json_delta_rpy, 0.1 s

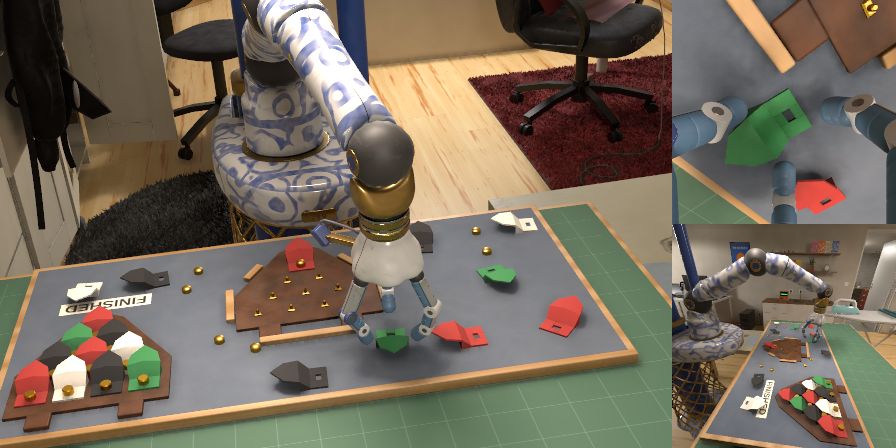R 625 91 42, -11 2 -99, -40 91 6, 56, tips 0 -36 146, 31 18 146, -31 18 147. Base. Camera 1541 -43 707, -87 7 -49, 12 99 -8

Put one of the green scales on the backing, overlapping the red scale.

{"arm": {"position": {"x": -0.1, "y": -0.9, "z": -2.2}, "grip": 0.34, "thumb": {"thumb_x": 0.0, "thumb_y": 2.9, "thumb_z": 0.0}, "index": {"index_x": -2.5, "index_y": -1.3, "index_z": 0.0}, "middle": {"middle_x": 2.5, "middle_y": -2.3, "middle_z": 0.0}}}
